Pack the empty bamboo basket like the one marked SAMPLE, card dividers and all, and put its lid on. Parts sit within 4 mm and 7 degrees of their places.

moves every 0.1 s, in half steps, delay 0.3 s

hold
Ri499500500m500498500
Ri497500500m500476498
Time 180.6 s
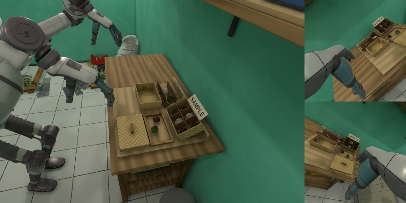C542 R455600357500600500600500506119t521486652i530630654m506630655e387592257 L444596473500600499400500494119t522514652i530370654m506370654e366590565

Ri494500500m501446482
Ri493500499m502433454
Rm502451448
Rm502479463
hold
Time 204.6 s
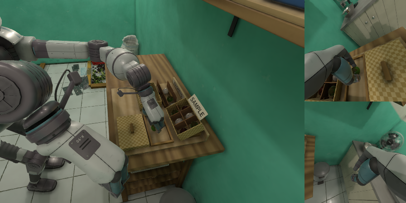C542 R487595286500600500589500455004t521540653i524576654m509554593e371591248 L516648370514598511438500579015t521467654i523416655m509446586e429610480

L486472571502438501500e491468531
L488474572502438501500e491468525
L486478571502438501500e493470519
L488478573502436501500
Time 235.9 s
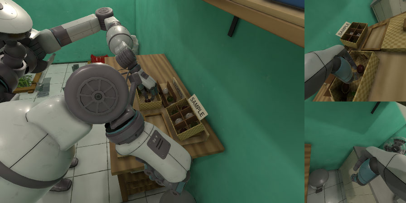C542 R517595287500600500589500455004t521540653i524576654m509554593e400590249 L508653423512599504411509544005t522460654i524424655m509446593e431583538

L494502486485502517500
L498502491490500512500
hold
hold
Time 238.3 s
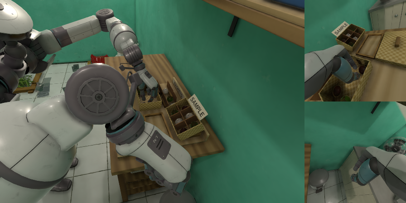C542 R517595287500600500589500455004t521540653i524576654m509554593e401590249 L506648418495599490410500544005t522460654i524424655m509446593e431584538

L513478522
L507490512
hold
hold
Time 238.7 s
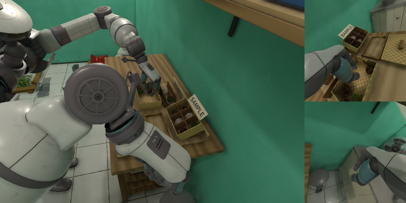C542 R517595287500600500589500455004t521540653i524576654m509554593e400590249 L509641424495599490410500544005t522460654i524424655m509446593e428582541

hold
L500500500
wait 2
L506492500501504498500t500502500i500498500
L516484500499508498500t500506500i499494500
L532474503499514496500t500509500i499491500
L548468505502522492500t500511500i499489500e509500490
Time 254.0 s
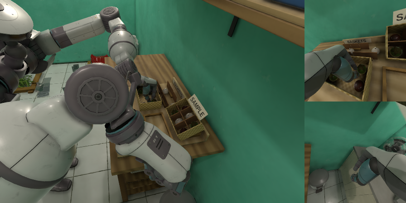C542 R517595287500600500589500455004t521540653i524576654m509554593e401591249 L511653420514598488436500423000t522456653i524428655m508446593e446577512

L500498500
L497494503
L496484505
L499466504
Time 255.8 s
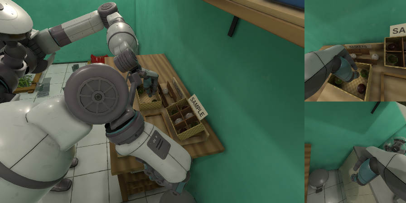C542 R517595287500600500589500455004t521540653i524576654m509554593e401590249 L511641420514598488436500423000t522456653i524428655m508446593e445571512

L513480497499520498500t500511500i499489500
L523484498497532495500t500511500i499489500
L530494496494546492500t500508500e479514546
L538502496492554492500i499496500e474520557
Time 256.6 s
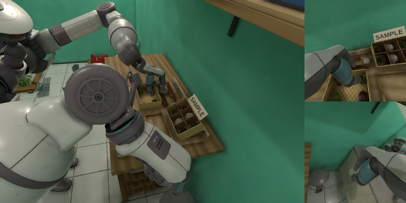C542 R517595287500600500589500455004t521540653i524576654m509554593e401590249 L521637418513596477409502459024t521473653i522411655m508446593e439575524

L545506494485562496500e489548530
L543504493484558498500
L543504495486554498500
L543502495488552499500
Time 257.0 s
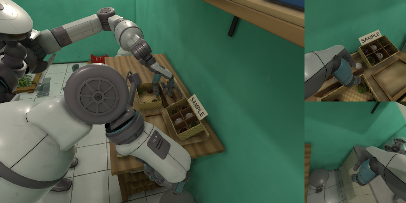C542 R517595287500600500589500455004t521540653i524576654m509554593e401590249 L530638416502594466400503504024t521473653i522411655m508446593e436584532

L541504495487550501500e527586476
L540504492487548501500e536608460
L537508494489548503500e541602441
L535508493491544504500
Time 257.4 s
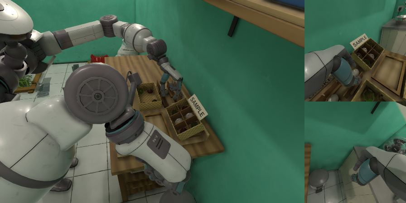C542 R517595287500600500589500455004t521540653i524576654m509554593e401590249 L538638415488591460409506541024t521473653i522411655m508446593e440597529

L525504492493532502500
L514500496496520501500
hold
L502498501500502500500
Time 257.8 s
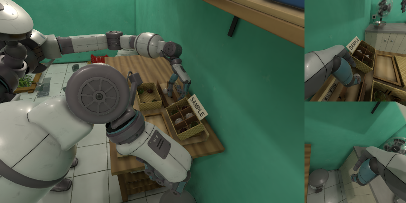C542 R517595287500600500589500455004t521540653i524576654m509554593e401590249 L545639413474588460426508566024t521473653i522411655m508446593e448612517

hold
hold
hold
hold
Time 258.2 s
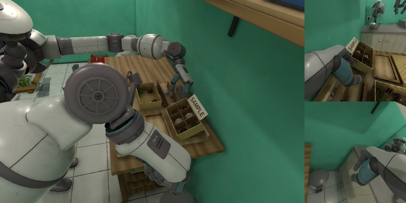C542 R517595287500600500589500455004t521540653i524576654m509554593e401590249 L545639413472588461429508569024t521473653i522411655m508446593e449613514

hold
L500508500
L500518500
L502532501
L504542501
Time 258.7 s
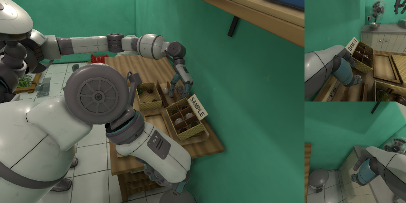C542 R517595287500600500589500455004t521540653i524576654m509554593e401590249 L545640413472588461428508569024t521473653i522411655m508446593e449613514

L502546501e498518501
L502542501
L499534502
L500526500
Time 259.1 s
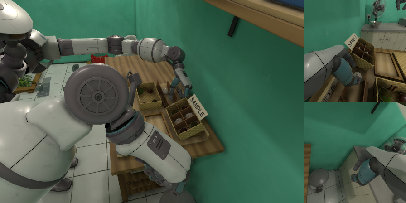C542 R517595287500600500589500455004t521540653i524576654m509554593e401590249 L546648413472588461428508569024t521473653i522411655m508446593e449617514

L500516500
L500510500
hold
hold
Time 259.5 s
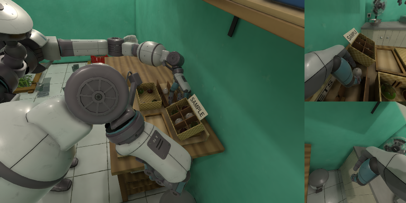C542 R517595287500600500589500455004t521540653i524576654m509554593e401590249 L546654413472588461428508569024t521473653i522411655m508446593e448620514

hold
Lt500496500i500505500
Lt500492500i501508500
Lt500489500i501511500
Lt500493500i500503500
Lt500498499i500504498m500500499
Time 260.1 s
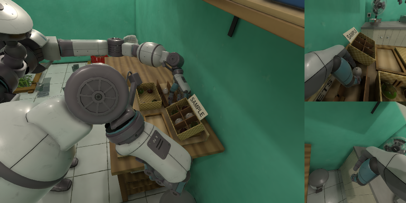C542 R517595287500600500589500455004t521540653i524576654m509554593e401590249 L546654414472588461428508569021t521471653i522413655m508446593e448621514

Li501505498m500500496
L500496500
L500488500t501496499m500500496
L500476500t501495499m500500496
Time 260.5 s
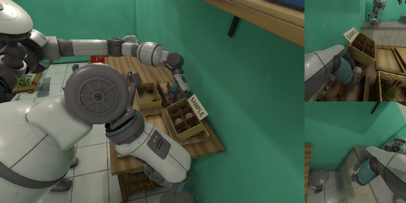C542 R517595287500600500589500455004t521540653i524576654m509554593e401590249 L546654414472588461428508569017t521469653i523417655m509446591e448621514

L496462501500502500500m500500496
L484448504500512500500m500500497e502474501
L466444509499524502500t501495499m500500498e502472501
L444446514499538502500m500500498
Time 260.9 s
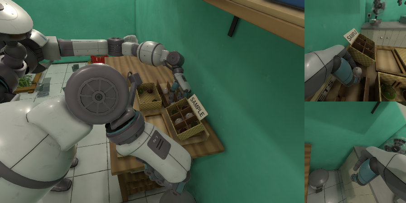C542 R517595287500600500589500455004t521540653i524576654m509554593e401590249 L546651414472588461428508569017t521469653i523417655m509446587e449619515

L422452518501550502500
L409458522501560502500
L402466525499566502500e504492493
L400476524499568502500e504490493
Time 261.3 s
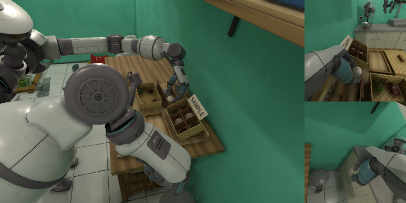C542 R517595287500600500589500455004t521540653i524576654m509554593e401590249 L536639416465588467445508583017t521469653i523417655m509446584e449615515

L400484522501566502500
L414494520501558504500
L432506514501546504500
L456514510501532504500
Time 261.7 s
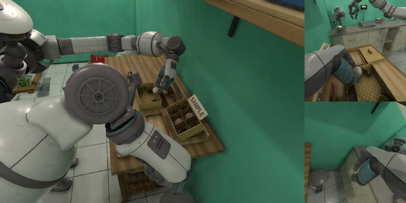C542 R517595287500600500589500455004t521540653i524576654m509554593e401590249 L515633422455588487488508599017t521469653i523417655m509446583e449614515

L478518504501516502500
L494516500501506502500
L498512499
hold
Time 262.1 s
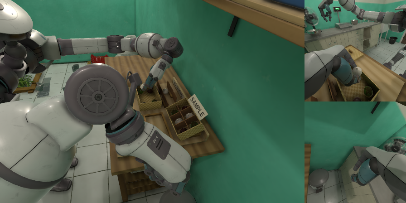C542 R517595287500600500589500455004t521540653i524576654m509554593e401590249 L502634425452588501517508598017t522469653i523417655m509446583e449616514

hold
hold
hold
hold
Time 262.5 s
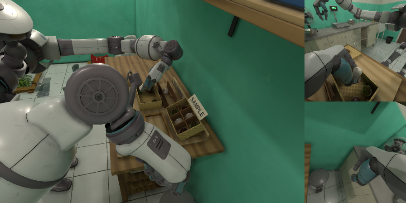C542 R517595287500600500589500455004t521540653i524576654m509554593e401590249 L501636425452587502518508598017t522469653i523417655m509446583e449617514

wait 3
L500510500
L498520499e496504505
L499534498e496508505
L499544498
L499550498
L500546500
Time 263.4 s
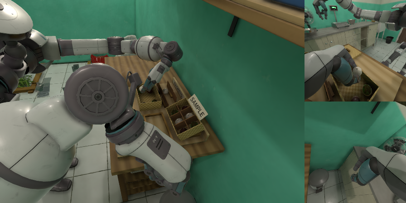C542 R517595287500600500589500455004t521540653i524576654m509554593e401590249 L501639425452587502518508598017t522469653i523417655m509446583e449618514

L500538500
L500528500
L500516500
L500508500
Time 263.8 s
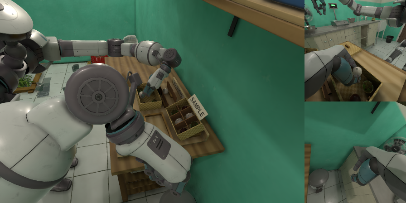C542 R517595287500600500589500455004t521540653i524576654m509554593e401590249 L501649425451587502518508598017t522469653i523417655m509446583e448624514

L500504500
hold
hold
hold
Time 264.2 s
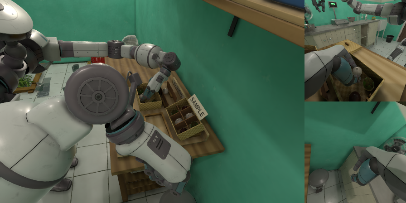C542 R517595287500600500589500455004t521540653i524576654m509554593e401590249 L501652425451587502518508598017t522469653i523417655m509446583e448625514

Lt501497500i500502500
Lt500499500i500501500
Lt500501500i500499500
hold
Lt500501500i500499500
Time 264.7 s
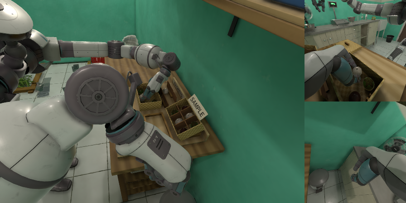C542 R517595287500600500589500455004t521540653i524576654m509554593e401590249 L501652425452587502518508598018t522469653i523417655m509446583e448625514

Lt500502500i500499500
Lt500503500i499496500m500500502
Lt500502500m500500505
Lm500500507
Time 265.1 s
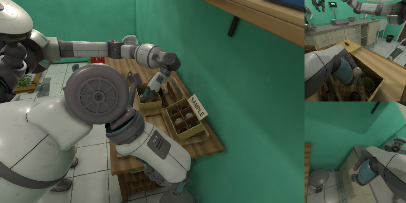C542 R517595287500600500589500455004t521540653i524576654m509554593e401590249 L501652425452587502518508598019t522470653i523416655m509446583e448625514

Lm500500503
L500498500m500500503
L500492500m500500503
L502482499
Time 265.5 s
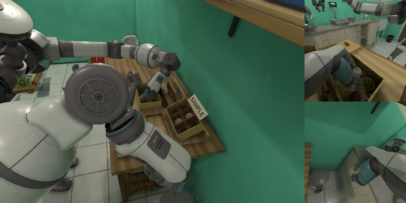C542 R517595287500600500589500455004t521540653i524576654m509554593e401590249 L501652425452587502518508598023t521472653i522412655m509446589e448625514

L504470499m500500503e502480499
L511462497e506470493
L521456498e511472482
L526462495e513478475
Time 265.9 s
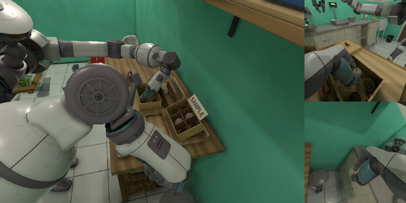C542 R517595287500600500589500455004t521540653i524576654m509554593e401590249 L501650425452587502518508598023t521473653i522411655m509446592e448623514

L522474496
L513486497
L506496500
hold
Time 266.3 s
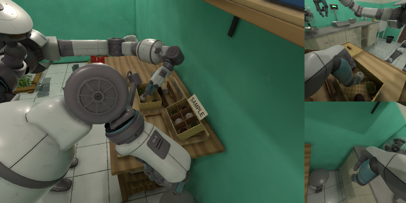C542 R517595287500600500589500455004t521540653i524576654m509554593e401590249 L506641424452587502518508598023t521473653i522412655m509446593e451618510

hold
hold
hold
hold
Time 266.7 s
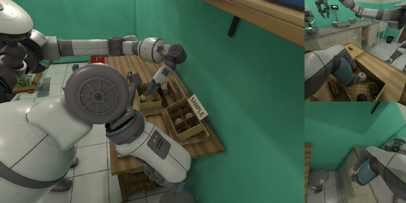C542 R517595287500600500589500455004t521540653i524576654m509554593e401590249 L507640424452587502518508598023t521473653i522412655m509446593e451617509

hold
L507496506500494494500t500503500i500497500
L515490513499488487500
L528484526500480479500
L540480536500472471500
L552480546502464461500e464476571
L559486550506460456500e456474577
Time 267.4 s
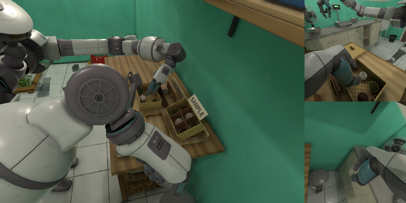C542 R517595287500600500589500455004t521540653i524576654m509554593e401590249 L510639426457590500513507599027t521475653i522409655m509446593e449616514

L561494550508458455500e457478571
L560504546512460456500
L555510540514464458500
L549514534512468464500
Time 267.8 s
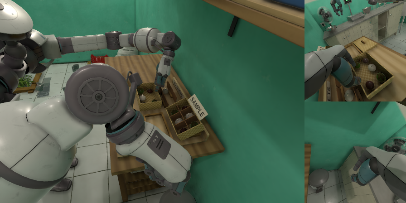C542 R517595287500600500589500455004t521540653i524576654m509554593e401590249 L522636435484599495488503599028t521475653i522409655m509446593e441611528

L534512526509478475500
L520508516506486485500
L510506507505494491500
hold
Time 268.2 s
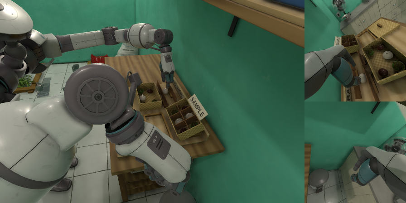C542 R517595287500600500589500455004t521540653i524576654m509554593e401590249 L535638444511599504463501593028t521475653i522409655m509446593e436609536

hold
hold
hold
hold
